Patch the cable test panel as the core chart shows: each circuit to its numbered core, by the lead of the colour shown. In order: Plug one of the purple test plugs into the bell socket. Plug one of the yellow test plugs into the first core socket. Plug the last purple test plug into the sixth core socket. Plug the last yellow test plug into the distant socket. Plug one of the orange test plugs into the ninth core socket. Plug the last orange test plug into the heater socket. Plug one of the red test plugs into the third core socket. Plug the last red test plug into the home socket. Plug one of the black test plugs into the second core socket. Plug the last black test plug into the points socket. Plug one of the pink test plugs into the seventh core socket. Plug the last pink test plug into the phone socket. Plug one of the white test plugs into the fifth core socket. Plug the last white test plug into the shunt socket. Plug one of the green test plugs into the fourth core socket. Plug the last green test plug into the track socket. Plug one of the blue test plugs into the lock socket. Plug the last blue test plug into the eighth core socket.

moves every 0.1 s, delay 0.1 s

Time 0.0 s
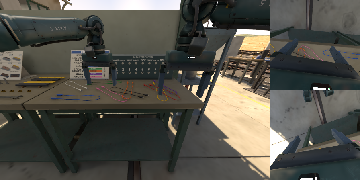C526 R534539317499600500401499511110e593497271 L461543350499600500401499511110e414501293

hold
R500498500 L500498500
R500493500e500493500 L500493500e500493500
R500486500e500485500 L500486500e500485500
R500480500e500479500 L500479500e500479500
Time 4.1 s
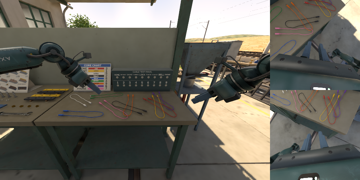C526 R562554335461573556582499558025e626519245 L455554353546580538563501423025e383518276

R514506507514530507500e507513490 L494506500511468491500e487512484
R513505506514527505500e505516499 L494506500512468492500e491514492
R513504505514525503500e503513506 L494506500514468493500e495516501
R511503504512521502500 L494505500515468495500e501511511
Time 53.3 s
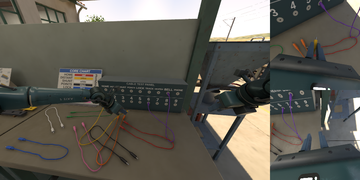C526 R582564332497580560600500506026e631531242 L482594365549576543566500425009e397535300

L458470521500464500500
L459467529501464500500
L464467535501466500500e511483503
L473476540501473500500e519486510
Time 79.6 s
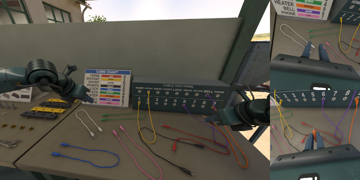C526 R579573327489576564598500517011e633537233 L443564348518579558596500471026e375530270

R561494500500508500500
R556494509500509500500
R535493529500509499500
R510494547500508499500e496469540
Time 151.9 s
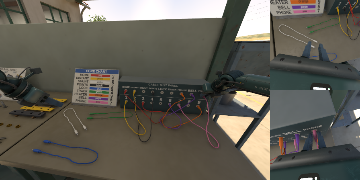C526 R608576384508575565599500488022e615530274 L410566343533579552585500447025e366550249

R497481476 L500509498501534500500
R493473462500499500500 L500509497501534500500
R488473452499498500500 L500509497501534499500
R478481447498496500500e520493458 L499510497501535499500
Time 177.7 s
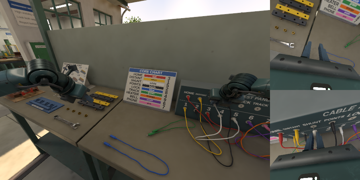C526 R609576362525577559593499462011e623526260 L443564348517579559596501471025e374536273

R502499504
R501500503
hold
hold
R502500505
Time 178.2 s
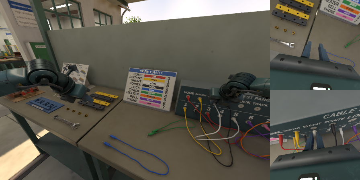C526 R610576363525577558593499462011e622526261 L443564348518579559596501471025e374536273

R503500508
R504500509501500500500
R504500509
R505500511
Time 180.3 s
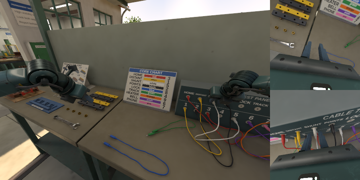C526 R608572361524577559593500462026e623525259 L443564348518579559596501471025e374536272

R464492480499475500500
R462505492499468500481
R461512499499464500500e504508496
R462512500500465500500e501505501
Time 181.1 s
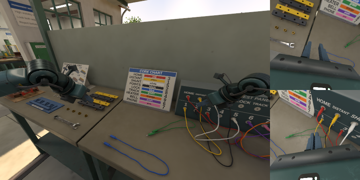C526 R579572352473577558590499543003e627529253 L443564348517579559596501471025e374536273

R463511500500464500500
R463513499500464500500
R464516499500464500500
R464517499500464500500
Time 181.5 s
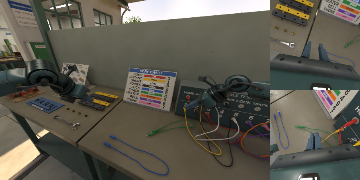C526 R564577352449577537558499582003e623534263 L443564348517579559596501471025e374536273

R464518499500464500500
R464516498500464500500e469510538
R465515498500465500500e464509538
R466515499501465500500e458510539
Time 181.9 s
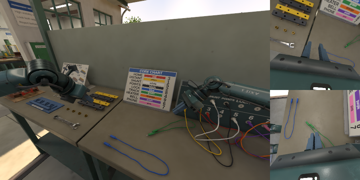C526 R548584351437577507510499600003e613539278 L443564348517579559596501471025e374536273

R469523499500468500500
R473530499500473500500
R481537498500484500500
R488537498501494500523
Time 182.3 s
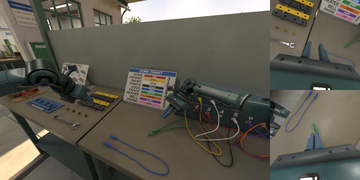C526 R535593351440577478464499593003e595545293 L443564348517579559596501471025e374536273

R494529498
R496519498
R498509499
R499503500
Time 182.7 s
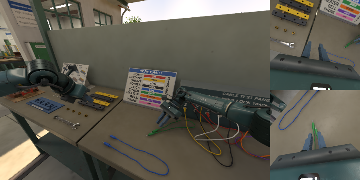C526 R531605350441577475459498591023e592551295 L443564348517579559596501471025e374536273

hold
hold
R494500497499501499500
R487500493498502499500
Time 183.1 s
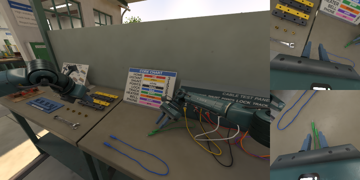C526 R531606350441577476460498592026e592552295 L443564348517579559596501471025e374536273

R481500491498503500500
R480500490499503500500
R479501489500503500500
R480503489500504500500
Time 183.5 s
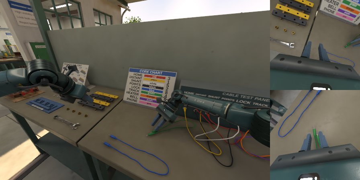C526 R523606346441577476463501593026e592551294 L443564348517579559596501471025e374536272

R482508491500504501500
R486513493e500502499
R491517496500501500500 Le500503501
R496517499
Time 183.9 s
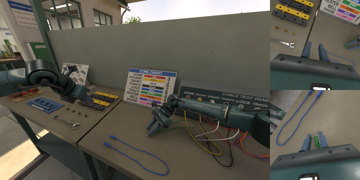C526 R516611342440577479467500594026e593553294 L443564348518579559596501471025e374536272

R500516500
R501511500
R501506500
R500502500
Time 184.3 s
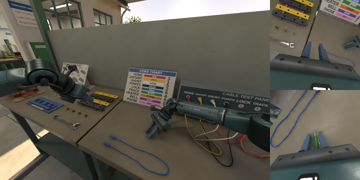C526 R516616342440577479468500595026e592555294 L443564348517579559596501471025e374537273

hold
hold
R500501500500500500474
hold
hold
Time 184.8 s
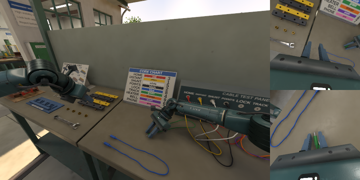C526 R516616343439577479468500595019e592555294 L443564348517579559596501471025e374537273

hold
hold
hold
R499500499
R498499498
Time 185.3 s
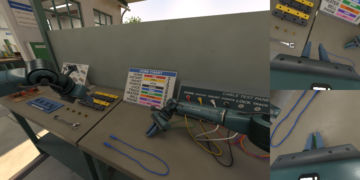C526 R516616343439577479468500595010e592555294 L443564348517579559596501471025e374537273

R496498496
R494498496
R493499495
R492499495
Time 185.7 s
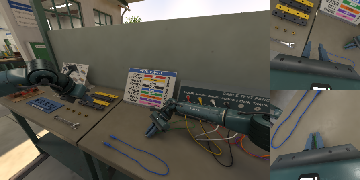C526 R515615341440577479468500595010e592555294 L443564348517579559596501471025e374537273

R493500495
R495502497
R497502498500500500514
hold
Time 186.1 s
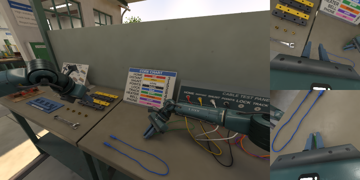C526 R512615339440577479467500595010e592555294 L443564348517579559596501471025e374537273

hold
hold
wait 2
R504501501
R509501503
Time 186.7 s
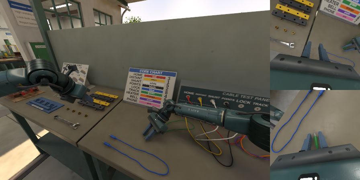C526 R512616339440577479468500595024e592555294 L443564348517579559596501471025e374537273

R512500504
R511500504
R507500502
hold
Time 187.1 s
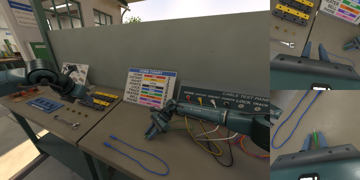C526 R515616340440577479468500595024e593555294 L443564348517579559596501471025e374537273

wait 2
R500501500
R501500500
R502500501
hold
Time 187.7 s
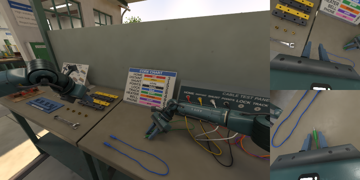C526 R516616341440577479468500595024e593555293 L443564348517579559596501471025e374537273

hold
hold
R500501500500500500476
hold
hold
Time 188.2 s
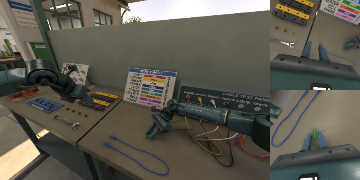C526 R517616341440577479468500595019e593555293 L443564348517579559596501471025e374537273

hold
hold
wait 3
R500489499
R502477498500503500500
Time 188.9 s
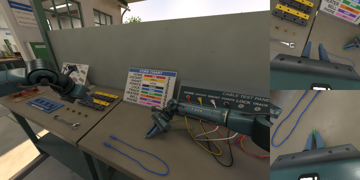C526 R517616341440577479468500595010e593555293 L443564348517579559596501471025e374537273

R507463493500512500500e525473487
R513456485500522500500
R522458479500529500500
R529466477500533500500
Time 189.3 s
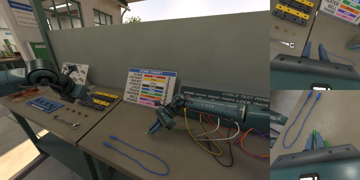C526 R520602338437577489484500599010e603546288 L443564348518579559596501471025e374537273

R537475478500534501500
R542483479500534501500
R546489480500535500500e532484442
R549491481499535500500e527491441
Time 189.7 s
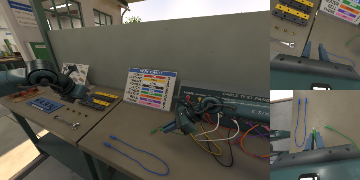C526 R535591329439577521532499595010e622535266 L443564348518579559596501471025e374537273

R550493482499535501500
R554495483499536501500
R555496484500535500500
R556497484500535499500
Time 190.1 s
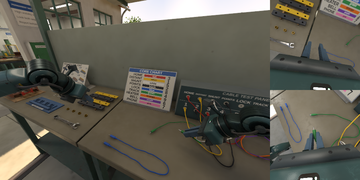C526 R556587321455576548574501568010e632536241 L443564348518579559596501471025e374537273

R557497485499536499500
R558498486499536499500
R559498487499536499500
R560499487500537499500
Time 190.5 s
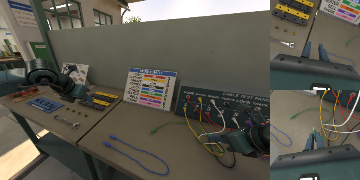C526 R579586315484576563597501524010e634548221 L443564348518579559596501471025e374537273

R562500492500536499500
R563501499499533499500
R557502517499524499500
R548503534499515499500
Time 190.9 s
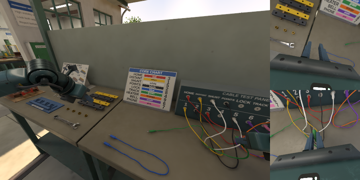C526 R604586312516575564597501475010e633553213 L443564348518579559596501471025e374537273

R536507547499507499500
R525510552
R513510551e498476545
R502509544e495479543
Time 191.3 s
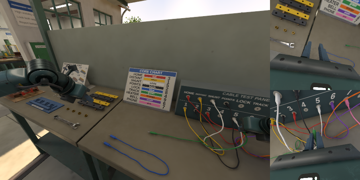C526 R620588329525576560592500461010e634545227 L443564348517579559596501471025e374537273

R496506534e494483535
R494505523
R496502512
hold
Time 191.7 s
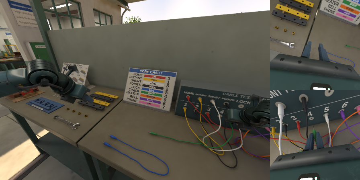C526 R620591344525576560592500461010e632539241 L443564348517579559596501471025e374537273

hold
hold
hold
R502499506
R505498512
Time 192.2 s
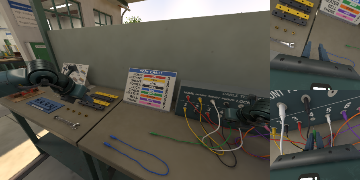C526 R619591345525576560592500461010e632538242 L443564348517579559596501471025e374537273

R507498517
R507498516
R506501514
R504505510
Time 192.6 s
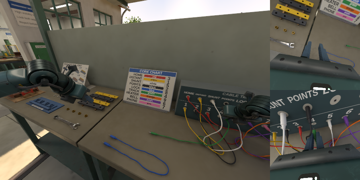C526 R621591351525576560592500461010e631537247 L443564348517579559596501471025e374537273

R503511506
R502515504
R501516502
R500514501
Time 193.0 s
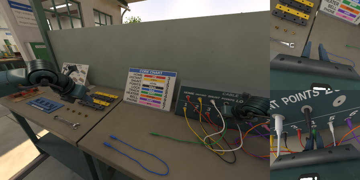C526 R623595354525576560592500461010e630538250 L443564348517579559596501471025e374537273

R500508502
R501503503
R502500504
R502500505
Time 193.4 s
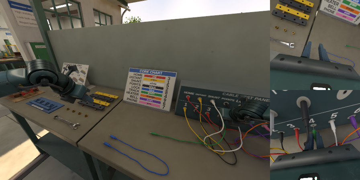C526 R623599355525576560592500461010e629539251 L443564348517579559596501471025e374537273

R502500505
R502500505e498497504
Re498495503
hold
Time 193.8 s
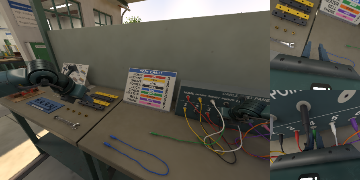C526 R624599357525576560592500461010e629538253 L443564348517579559596501471025e374537273

hold
hold
R502499504
R503499508
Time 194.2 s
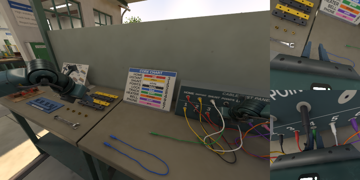C526 R624599357525576560592500461010e628537253 L443564348517579559596501471025e374537273

R503499510
R503499510
R504500511
R505500512
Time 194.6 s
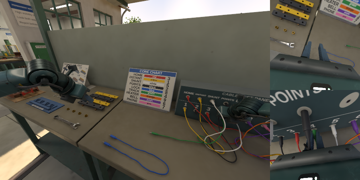C526 R625598359525577559592500461010e628537256 L443564348518579559596501471025e375537273

hold
hold
hold
R502500506
R501500504
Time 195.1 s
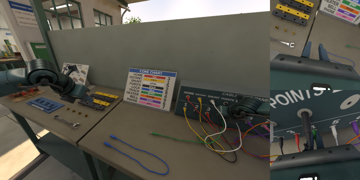C526 R625599360525577559592500461010e628537257 L443564348518579559596501471025e375537273

R500500502
R499500500501499500522
hold
R500500499
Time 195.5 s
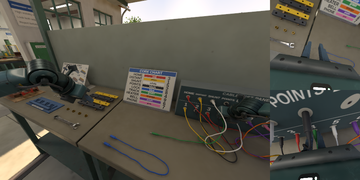C526 R625598359525576560592500461020e628537255 L443564348517579559596501471025e374537273

hold
R499499498500500500494
R494496488
R489491475
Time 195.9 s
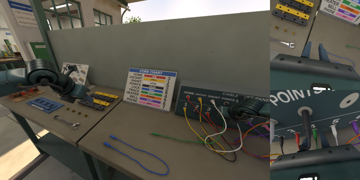C526 R624598358525576560592500462027e628537254 L443564348517579559596501471025e374537273

R484486460
R479483451
R477483448
R475483448500499500500
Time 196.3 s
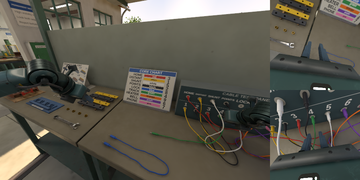C526 R617592341525575561592500462026e632539241 L443564348518579559596501471025e374537273

R470484449500495500500
R464486454499490501500
R457493474499481500500
R450502495499472500500
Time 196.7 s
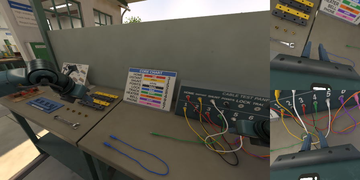C526 R604585321519575563596500471026e635546224 L443564348518579559596501471025e374537273

R448508511499467500500
R448510517499465500500e498485523
R450510519500465500500
R451509519500465500500
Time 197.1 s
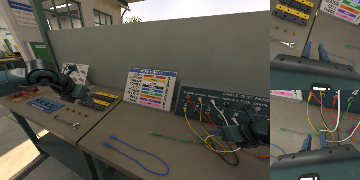C526 R583589325489576564598499518026e634544228 L443564348517579559596501471025e374537273

R451510518499465500500
R451509518500465500500
R450510518500465500500
R451511518500466500500
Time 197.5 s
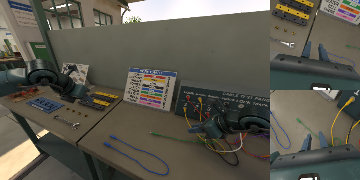C526 R562592332460576551578499563026e631537244 L443564348517579559596501471025e374537273

R452511518500467500500
R454512516500468500500
R461518513500475500500
R472523509500484500500
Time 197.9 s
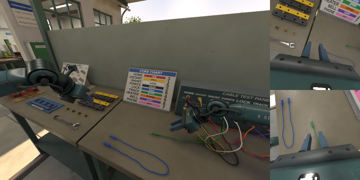C526 R542597339442577527541499591026e622538266 L443564348517579559596501471025e374537273

R484522505501492500500e487510519
R493516503
R498508501
hold
